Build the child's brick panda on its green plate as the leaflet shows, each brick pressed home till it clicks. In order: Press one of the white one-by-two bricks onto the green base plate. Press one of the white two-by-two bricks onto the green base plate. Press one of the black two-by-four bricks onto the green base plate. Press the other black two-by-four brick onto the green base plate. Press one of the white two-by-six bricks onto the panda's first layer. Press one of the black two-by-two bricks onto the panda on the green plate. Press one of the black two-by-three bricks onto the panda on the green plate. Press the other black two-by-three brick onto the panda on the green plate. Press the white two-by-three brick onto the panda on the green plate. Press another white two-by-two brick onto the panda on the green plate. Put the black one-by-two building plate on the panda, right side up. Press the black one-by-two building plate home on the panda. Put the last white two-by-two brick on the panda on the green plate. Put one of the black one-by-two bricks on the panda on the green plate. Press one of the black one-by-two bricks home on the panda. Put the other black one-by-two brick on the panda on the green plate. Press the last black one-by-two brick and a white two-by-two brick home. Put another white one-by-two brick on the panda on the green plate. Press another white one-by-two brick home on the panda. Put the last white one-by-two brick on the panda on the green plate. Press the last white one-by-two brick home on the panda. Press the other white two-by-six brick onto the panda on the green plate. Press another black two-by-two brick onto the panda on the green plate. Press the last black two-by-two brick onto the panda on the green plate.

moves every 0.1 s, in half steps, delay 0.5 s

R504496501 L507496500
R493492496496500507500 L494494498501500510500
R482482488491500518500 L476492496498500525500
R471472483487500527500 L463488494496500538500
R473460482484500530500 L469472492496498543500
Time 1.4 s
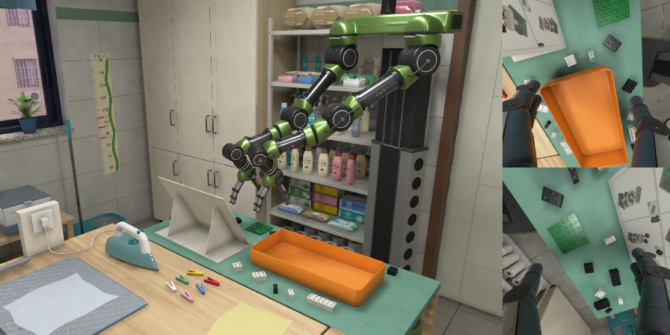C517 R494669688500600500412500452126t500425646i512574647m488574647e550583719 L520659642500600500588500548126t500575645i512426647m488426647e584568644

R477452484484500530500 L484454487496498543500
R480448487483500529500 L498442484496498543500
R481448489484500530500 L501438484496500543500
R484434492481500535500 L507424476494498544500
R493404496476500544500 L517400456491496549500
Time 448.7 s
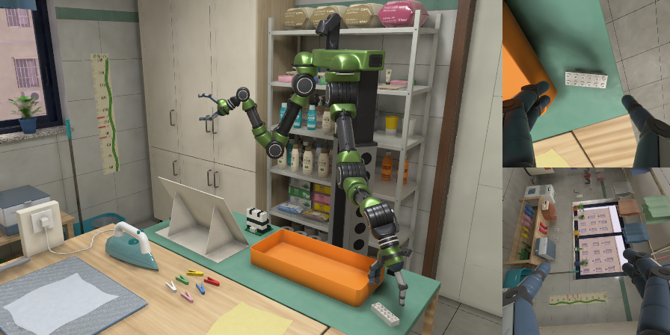C517 R434581798400500501500400500107t500437646i512561647m488561647e533638797 L604684527501600500538500408106t500562646i512439647m488439647e597624629

B480520473
B472530460
B466537452
B461542447
B460543445
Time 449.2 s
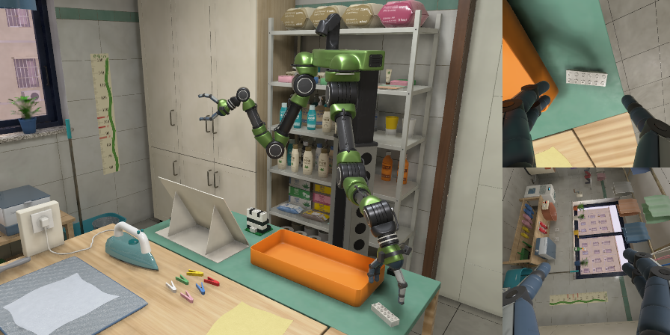C517 R434582798400500502500400500107t500437646i512561647m488561647e534638797 L603683526501600501538500407106t500562646i512439647m488439647e597623629

B463540447
B468535453
B475527463
L498494506 B484517476
B493507490
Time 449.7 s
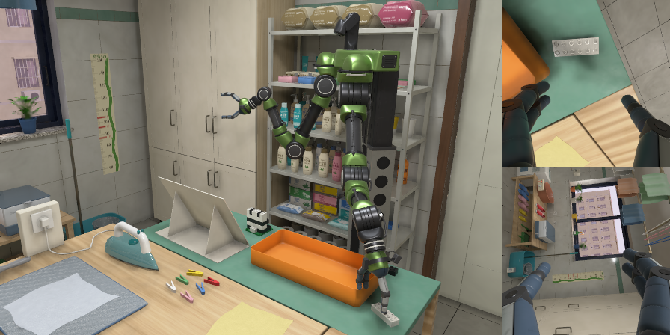C517 R468581811402499518501400500107t500437646i512561647m488561647e561638794 L587683514500600501521501402106t500562646i512439647m488439647e598623618

hold
hold
hold
hold
hold
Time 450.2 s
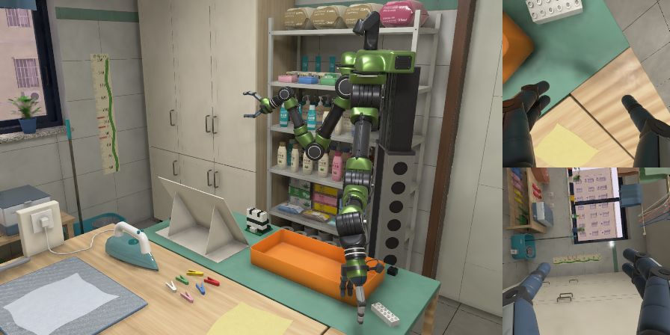C517 R495581817405499532501400500107t500437646i512561647m488561647e588638787 L571683507501600501508501400106t500562646i512439647m488439647e596624607

hold
hold
hold
hold
hold
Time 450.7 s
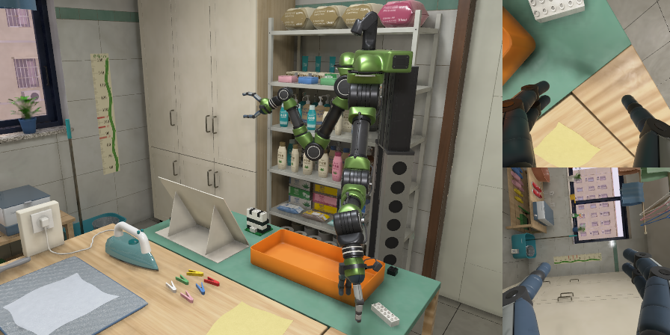C517 R493581818405500532500400500107t500437646i512561647m488561647e588638786 L571683508501600501508501400106t500562646i512439647m488439647e596623607

hold
L518502509500474500500t500497500i500504500m500504500
L534506521500446500500t500489500i500512500m500511500
L553512533500416500500m500511500
L565516539498396499500t500489500i500512500m500511500
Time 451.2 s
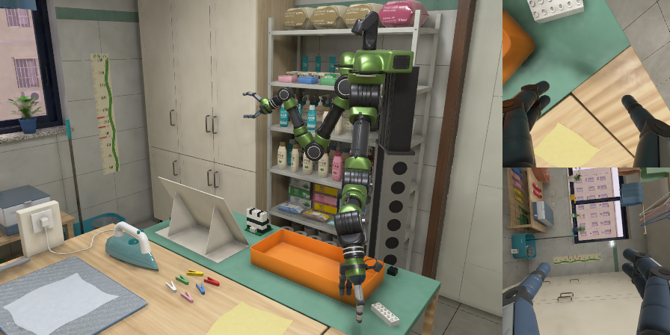C517 R493581818405500532500400500107t500437646i512561647m488561647e588638786 L571683507501600501508501400106t500562646i512439647m488439647e596624607

L573518542498382499500t500491500i500505500m500505500
L577520544498376499500t500496500i500505500m500505500
L578520545498374499500t500496500i500503500m500504500
L578520545501376498500t500494500i500506500m500506500
L577522544501378498500t500498500i500502500m500502500
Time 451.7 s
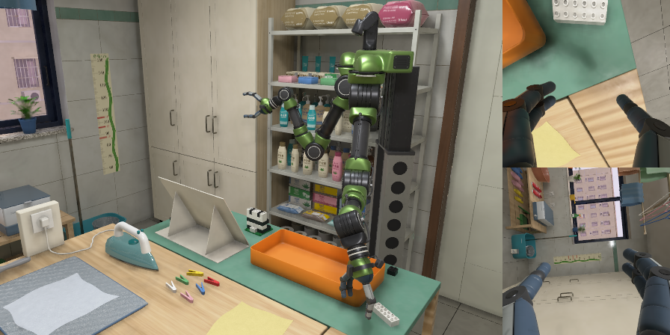C517 R494581817405500532500400500107t500437646i512561647m488561647e588638786 L577685511500600501542501409087t500553646i512449647m488448647e596625608

L573528542503382499500t500493499i500506500m500506500
L559538534503404499500t500501500i500499500m500499500
L543544526503432499500m500499500
L525534517501464498500
Lt500502500
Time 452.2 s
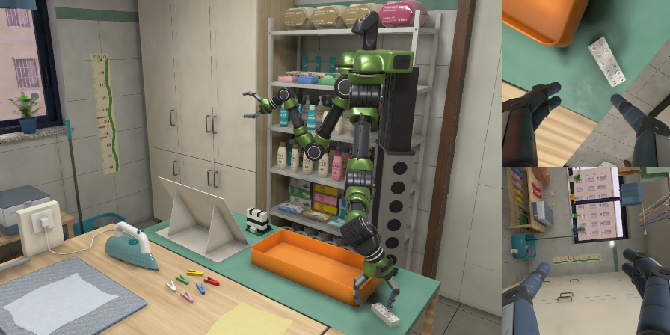C517 R494581817405500532500400500107t500437646i512561647m488561647e588638786 L594690521499600499598501481071t500544646i512456647m488456647e599625608

hold
hold
hold
hold
hold
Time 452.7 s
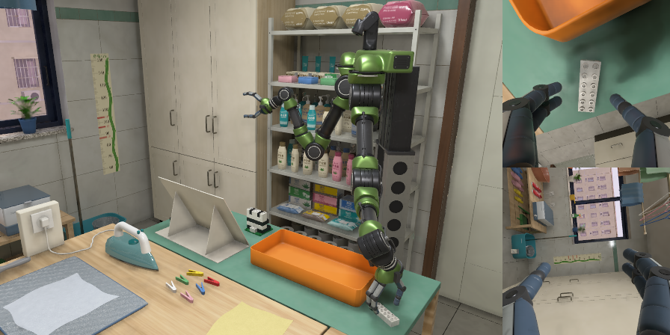C517 R494581817405500532500400500107t500437646i512561647m488561647e588638786 L604698526500600500593500538071t500544646i512457647m488456647e603622603

L502512504502500501500t500492500i500508500m500508500
L504526505t500489500i500512500m500512500
L504532505t500488500i500512500m500512500
L503526502t500488500i500512500m500512500
L503516502t500488500i500512500m500512500
Lt500487500i500512500m500512500
hold
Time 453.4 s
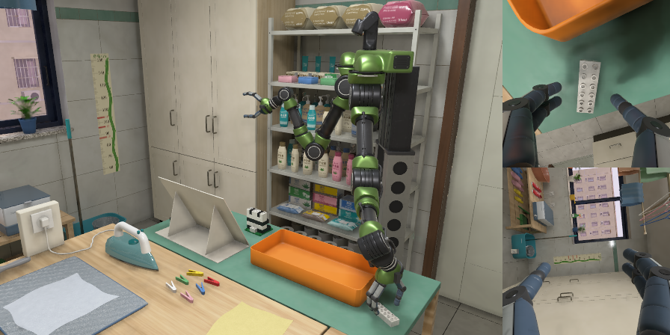C517 R494581817405500532500400500107t500437646i512561647m488561647e588638786 L604698527500600500592500538070t500544646i512457647m488457647e603621602

Lt500490497i500507498m500507498
Lt500480491i500516494m500516494
Lt500470484i500524490m500524490
Lt500470484i500525489m500525489
L502492501t500470485i500527489m500527489
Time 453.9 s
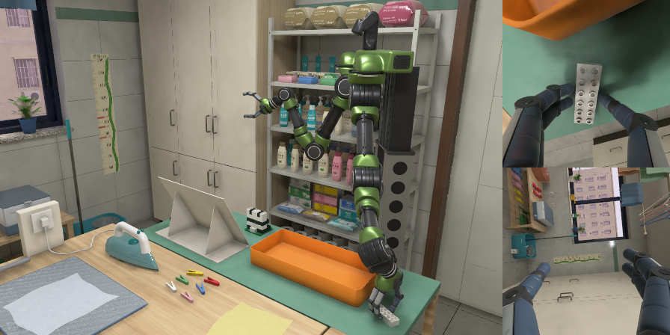C517 R494581817405500532500400500107t500437646i512561647m488561647e588638786 L604704527500600501592500538032t500525646i512476647m488475647e603619600

L501466503
L498436506497502501500
L492412516489508502500
L486400529482512502500
L475404548480522501500
